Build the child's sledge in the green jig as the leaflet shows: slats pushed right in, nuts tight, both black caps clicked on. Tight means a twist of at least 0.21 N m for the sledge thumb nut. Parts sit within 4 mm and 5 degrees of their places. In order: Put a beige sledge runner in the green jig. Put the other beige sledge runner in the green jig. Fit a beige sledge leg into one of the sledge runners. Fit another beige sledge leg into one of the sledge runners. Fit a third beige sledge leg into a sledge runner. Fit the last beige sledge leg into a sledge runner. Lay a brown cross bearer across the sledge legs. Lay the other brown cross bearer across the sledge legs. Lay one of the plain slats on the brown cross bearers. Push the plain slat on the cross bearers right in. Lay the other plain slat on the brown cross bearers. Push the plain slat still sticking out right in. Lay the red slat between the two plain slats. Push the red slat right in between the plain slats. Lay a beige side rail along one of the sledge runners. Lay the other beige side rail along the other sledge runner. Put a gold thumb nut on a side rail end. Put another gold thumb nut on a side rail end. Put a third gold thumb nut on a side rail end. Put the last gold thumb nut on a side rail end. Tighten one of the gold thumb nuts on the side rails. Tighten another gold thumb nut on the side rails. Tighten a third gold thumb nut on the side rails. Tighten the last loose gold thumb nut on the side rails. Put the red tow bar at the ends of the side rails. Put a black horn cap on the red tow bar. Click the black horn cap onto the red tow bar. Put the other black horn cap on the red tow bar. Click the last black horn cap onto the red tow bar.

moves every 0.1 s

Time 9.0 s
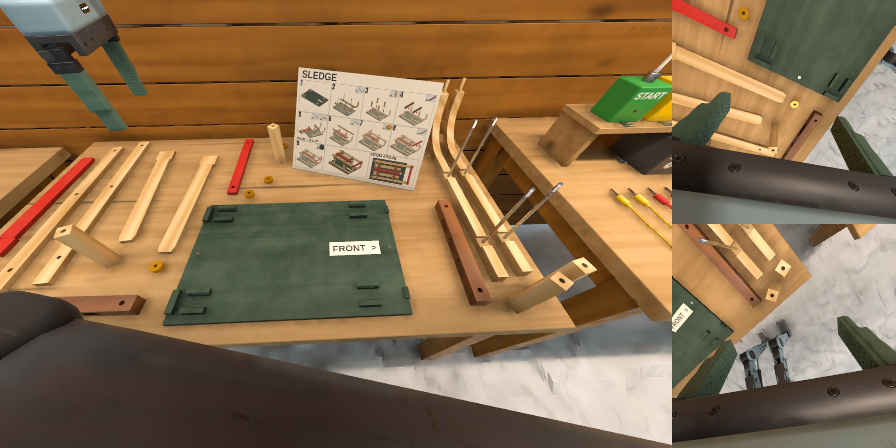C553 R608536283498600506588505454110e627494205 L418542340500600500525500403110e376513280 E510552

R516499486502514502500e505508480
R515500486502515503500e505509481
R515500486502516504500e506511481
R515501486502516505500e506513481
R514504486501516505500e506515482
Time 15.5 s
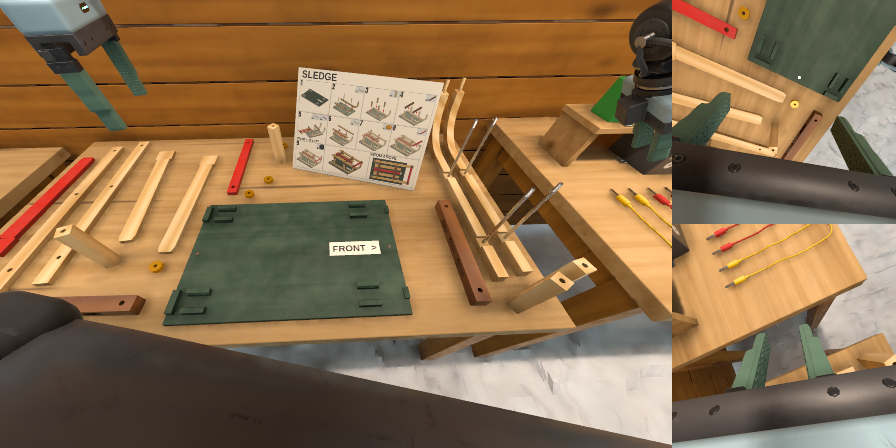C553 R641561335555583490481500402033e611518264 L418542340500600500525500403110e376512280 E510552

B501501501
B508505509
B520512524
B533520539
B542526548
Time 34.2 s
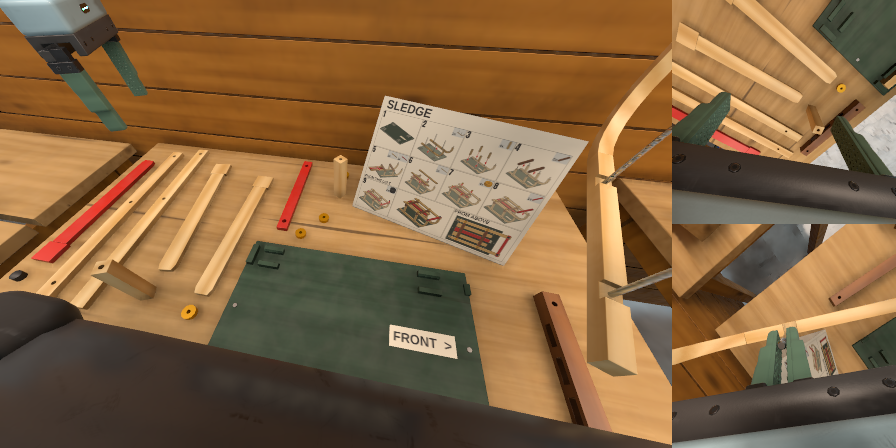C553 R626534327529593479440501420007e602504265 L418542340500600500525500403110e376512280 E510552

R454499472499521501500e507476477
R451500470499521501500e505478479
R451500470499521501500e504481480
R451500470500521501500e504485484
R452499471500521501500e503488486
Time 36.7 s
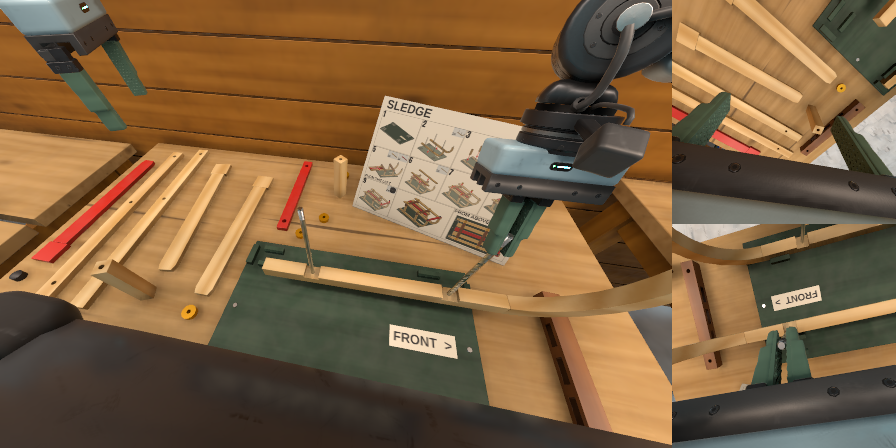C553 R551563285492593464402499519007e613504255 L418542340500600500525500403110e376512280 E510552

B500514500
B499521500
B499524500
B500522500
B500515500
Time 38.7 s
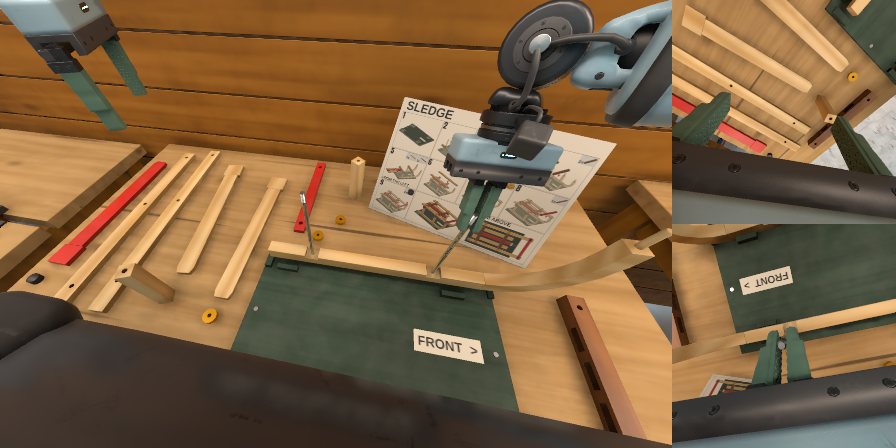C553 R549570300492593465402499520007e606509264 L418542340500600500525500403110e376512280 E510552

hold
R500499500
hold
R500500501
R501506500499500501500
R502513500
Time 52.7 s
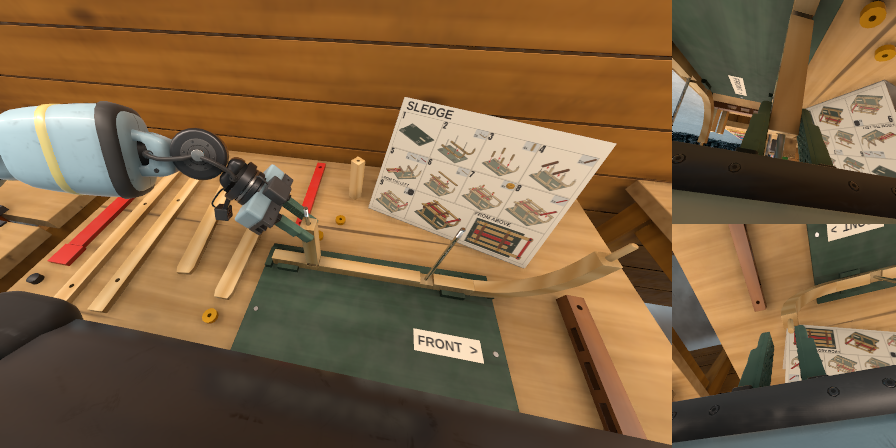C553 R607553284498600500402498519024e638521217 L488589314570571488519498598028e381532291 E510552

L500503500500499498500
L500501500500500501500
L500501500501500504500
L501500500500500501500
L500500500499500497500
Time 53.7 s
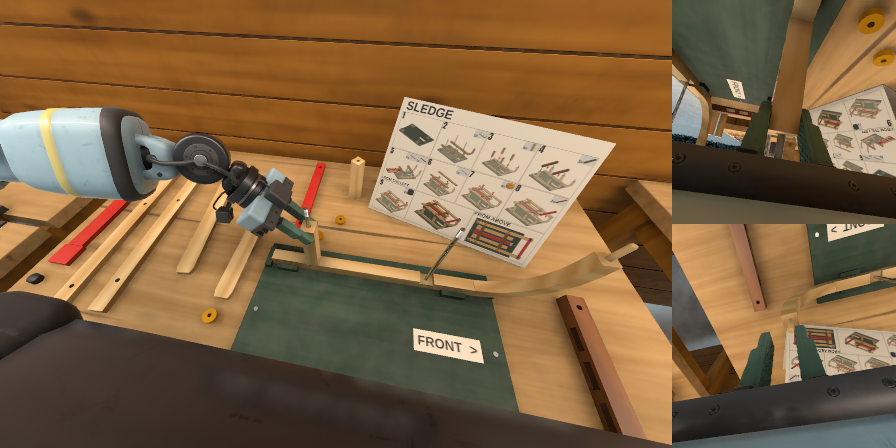C553 R607553284498600500402498519024e638521217 L488591314569572489518498598028e381533291 E510552

hold
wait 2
L500500500500500499500
L500501500
L500504500500500500500
L500504500500500501524
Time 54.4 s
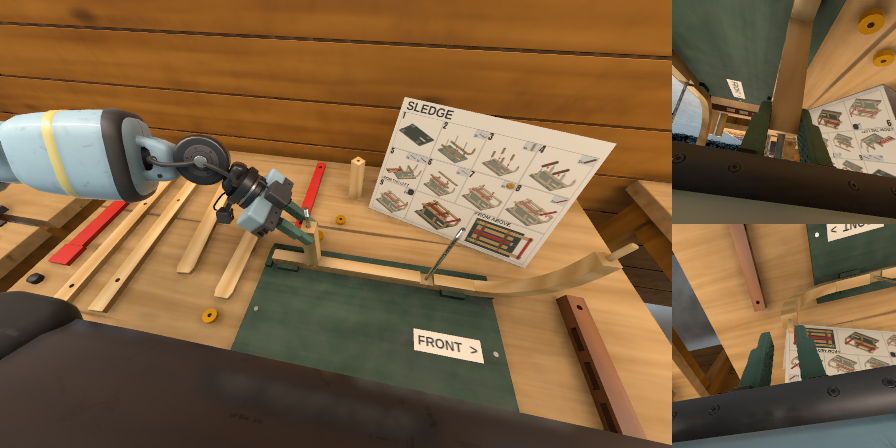C553 R607553284498600500402498519024e638521217 L488591314569572489518498598028e381533291 E510552

L500502500
hold
hold
hold
hold
hold
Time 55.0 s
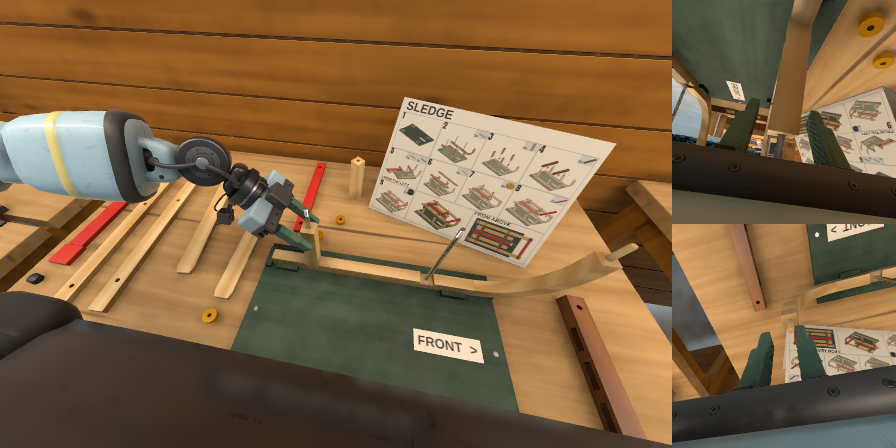C553 R607553284498600500402498519024e638521217 L488592314568572489518498598052e382533291 E510552

hold
hold
hold
L500501501
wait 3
R514500502497496500530 L500491500
R528500504494491501500 L499480500
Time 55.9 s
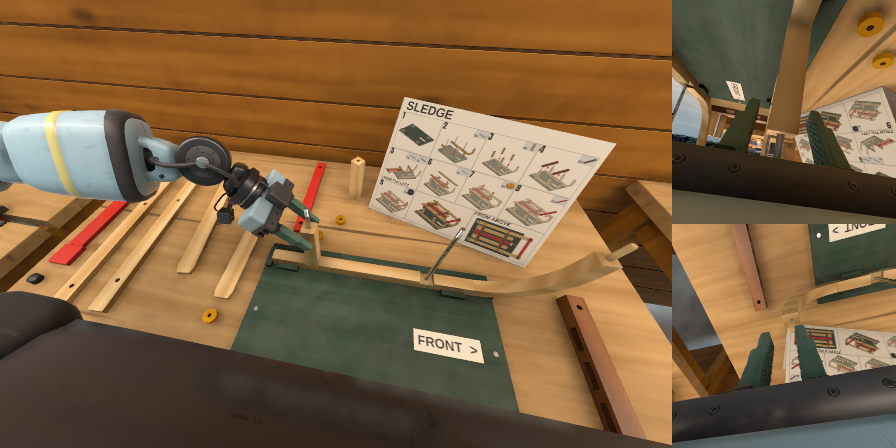C553 R609553284498600499401499517031e638521218 L488590314568572489518498598052e382533291 E510552

R538503506492488501500 L494470500500502502500
R541508506491487500500 L486466500500505505500
R532521503490486500500 L471470501502509509500
R522535501489486499500 L458478502504512513500
R515544501490486498500 L452482503505513514500e491486487
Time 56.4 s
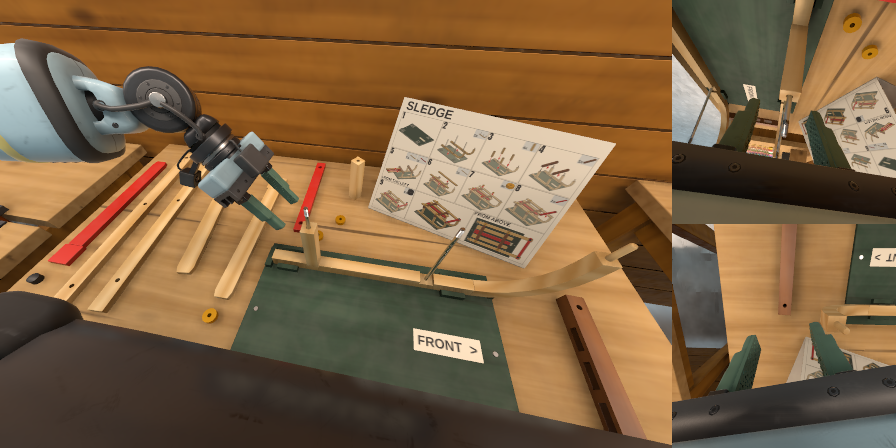C553 R626560286499599483400498495054e638524223 L478576314559579484528498596052e377526286 E510552

R513547501490486498500 L451483503505514514500
R512546500491486498500 L451483503506514515500
R510541500492488498500 L451482504507514515500
R508530499494491498500e498504508 L450482504507514514500
R505518500497494499500 L450482505508515513500
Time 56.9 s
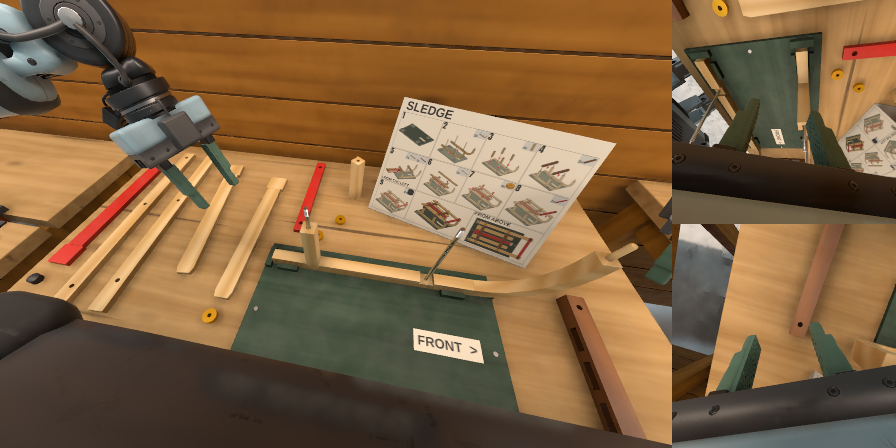C553 R633584287509594466404498471054e637529229 L452566316532593483552498585052e372521279 E510552

R502507500499498499500 L450482506509515513500
R500503500 L451482506510514513500
L454482506510513512500
L458484505509512510500
L469489504507509507500
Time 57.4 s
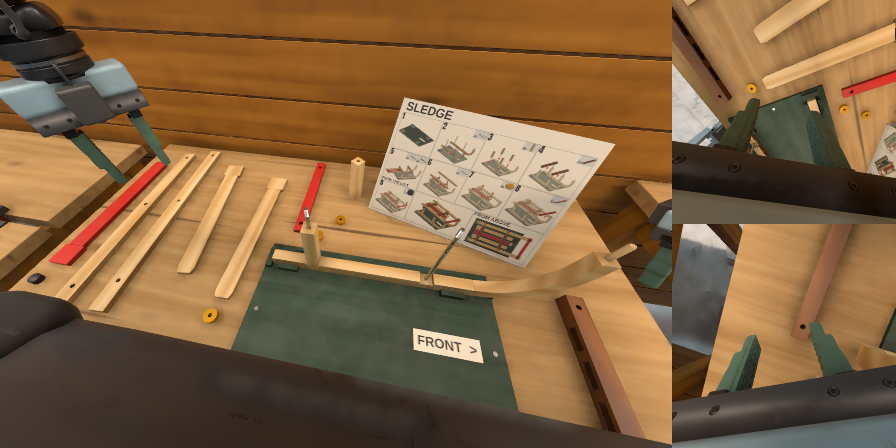C553 R633588287511593465405499468054e637530230 L423555319505600497574498567052e366522271 E510552

L481493503505506505500
L492497502
hold
hold
hold
B497499500
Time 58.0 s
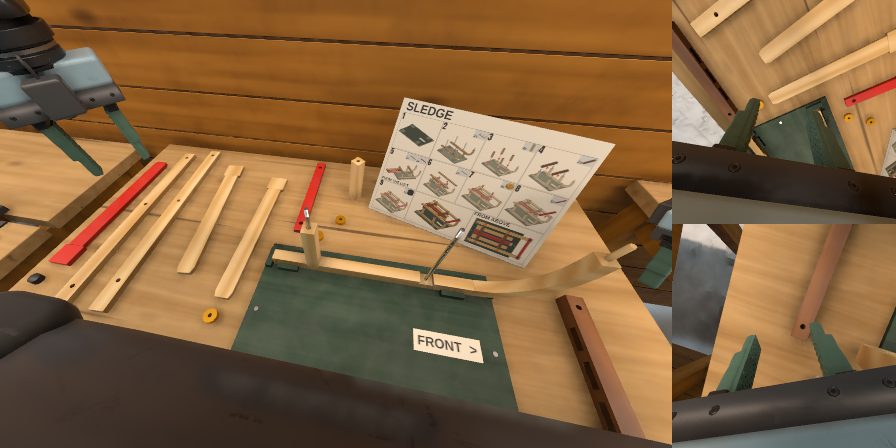C553 R633587287511593465405499468054e637530230 L418553320501600501577499563052e365522269 E510552

L500500500 B489498500
B478496500
B467495500
L500498497501500500500 B456493500
R500499498 B448491500
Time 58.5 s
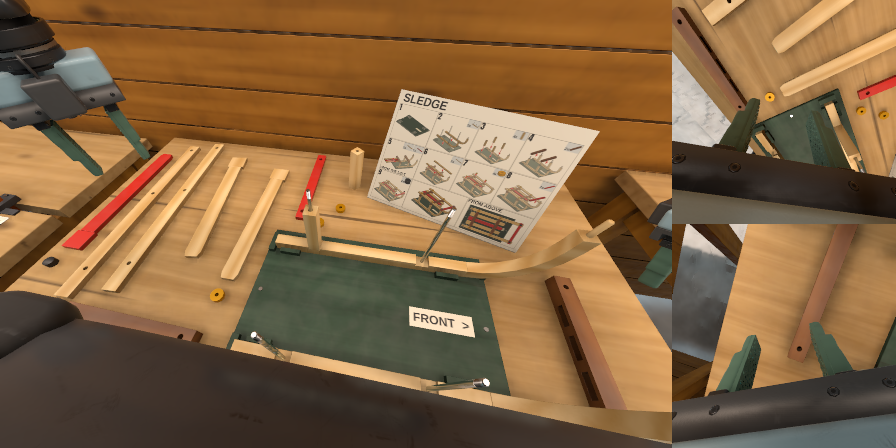C553 R633588287511593465405499468054e637530229 L418553320501600501577499563052e365522268 E510552

L500499498 B442490501
B439490501
B437490500
B438490500
B441490500
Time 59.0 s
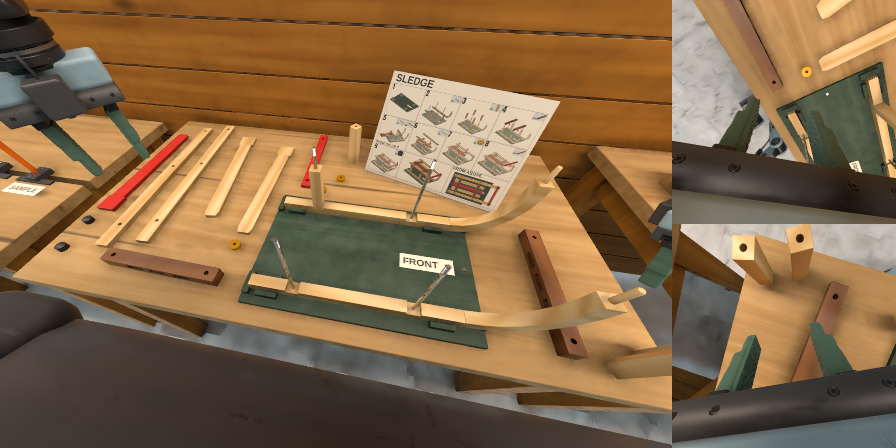C553 R634587287511593465405499468054e637530230 L418553320501600501577498563052e365522269 E510552

B446491500
B454492500
B463494501
B473496501
B484497500
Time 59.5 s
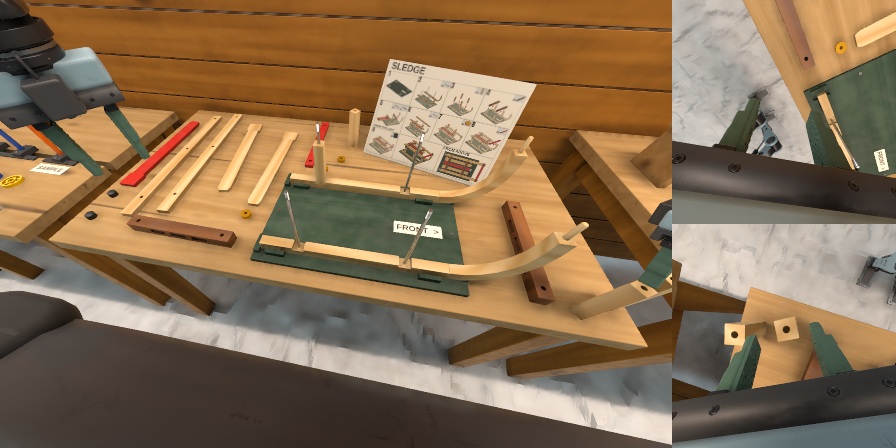C553 R634587287511593465405499468054e637530231 L418553320501600502577498563052e365522270 E510552

hold
hold
hold
hold
hold
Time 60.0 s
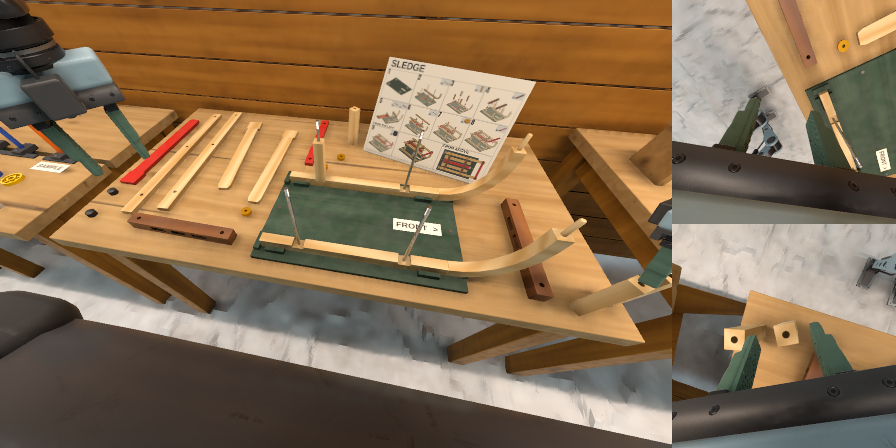C553 R634587287511593465405499468054e637530230 L418553320501600501577498563052e365522269 E510552

hold
hold
hold
hold
R500510499
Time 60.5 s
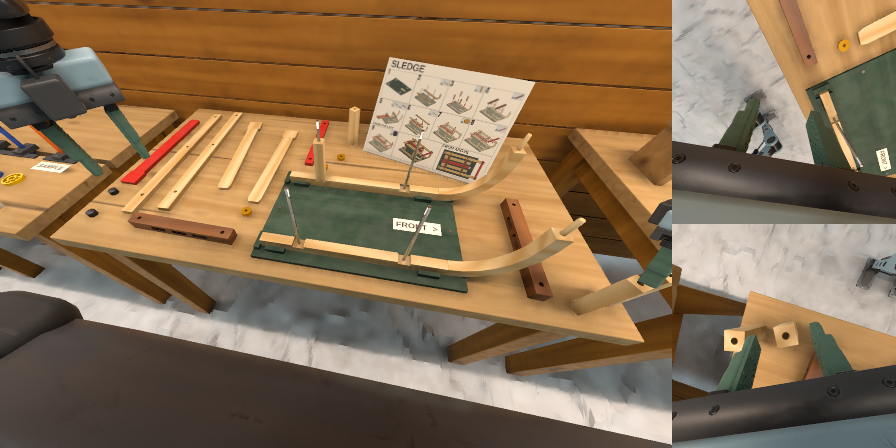C553 R634587287511593465405499468054e637530230 L418553320501600501577498563052e365522269 E510552

R501521499
R501523499
R501520500
R500518500
R500516500
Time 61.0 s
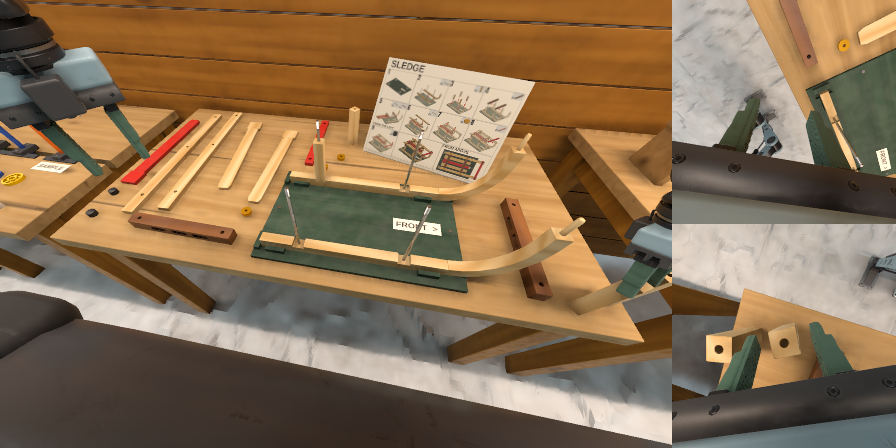C553 R634599286511593465405499468054e637534231 L418553320501600501577498563052e365522269 E510552

R500510500
hold
hold
R499499500501500500460
R500499500501500500460
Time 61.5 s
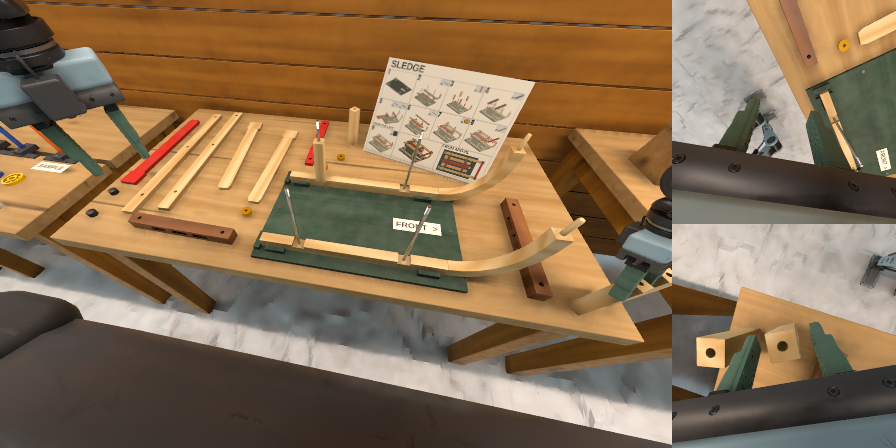C553 R634601286511593466405499468048e637534231 L418553320501600501577498563052e365522269 E510552

R500500501500500500460
R500500501500500500466
hold
hold
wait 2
R498484500500503500500
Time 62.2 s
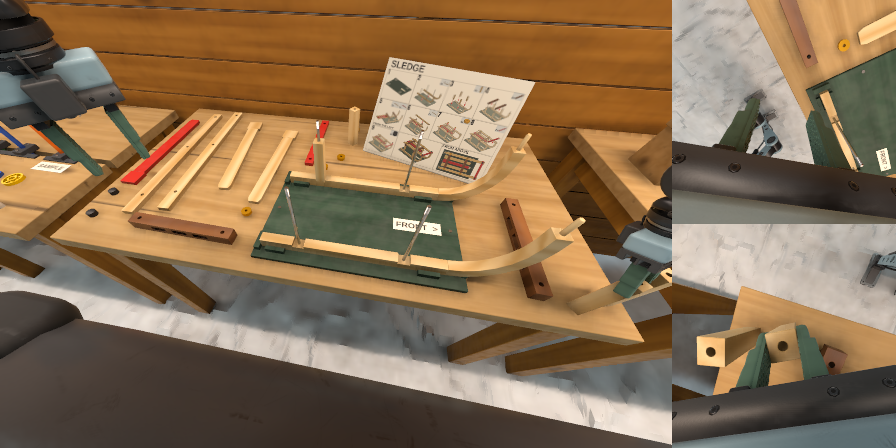C553 R634601287511593466405499468028e637534231 L418553320501600501577498563052e365522269 E510552

R494467501500507500500
R487456502500513500500e497484503
R482453504499518500500
R479451505499521500500
R479452505500522500500
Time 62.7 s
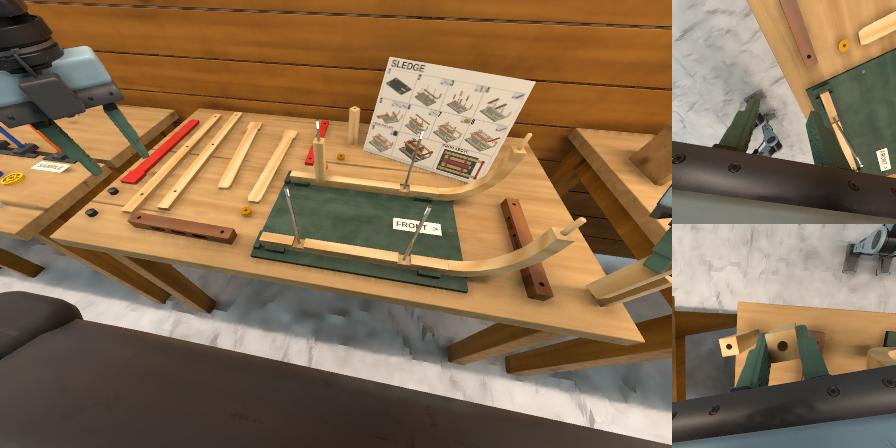C553 R626578288501593464400499494028e636527232 L418553320501600501577498563052e365522269 E510552

R479453505500522500500
R479453505500521500500e492476505
R479452505500521500500e489466504
R479451505499522500500e487465502
R480453505499522500500e486467502
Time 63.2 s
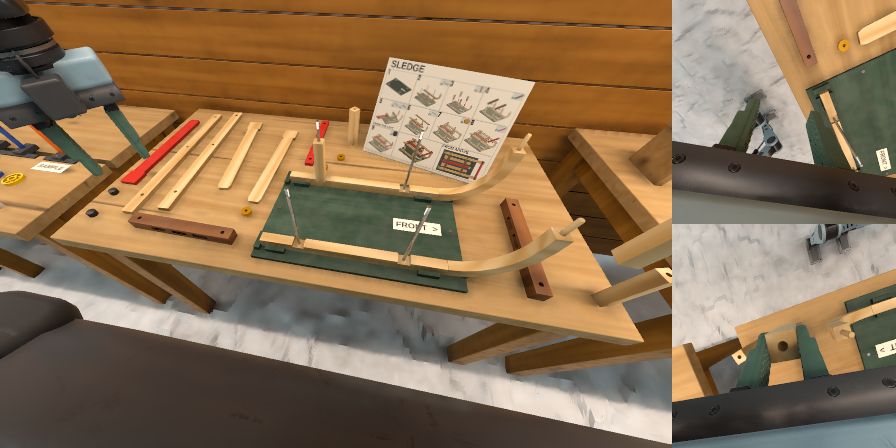C553 R616554291487593466405499531028e631513234 L418553320501600501577498563052e365522269 E510552

R480454506500522500500e485468501
R477457507500521500500e485473501
R473461508500521500500
R468470509500521500500e491490506
R463478511500522500500e495499508
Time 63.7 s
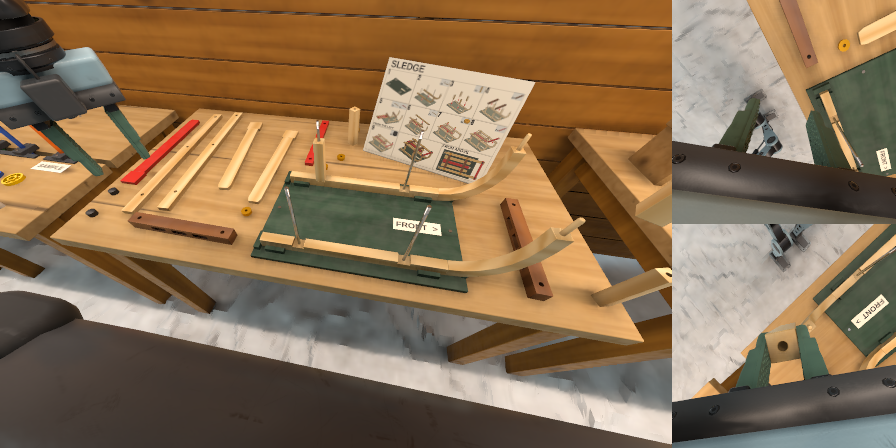C553 R600529295473593474429499570028e623500236 L418553320501600501577498563052e365522269 E510552

R458488512500522500500e495499508
R453495514500522501500e494499509
R450499515500522501500e494501511
R450502515500522500500e494502513
R450504515500522500500e493504516
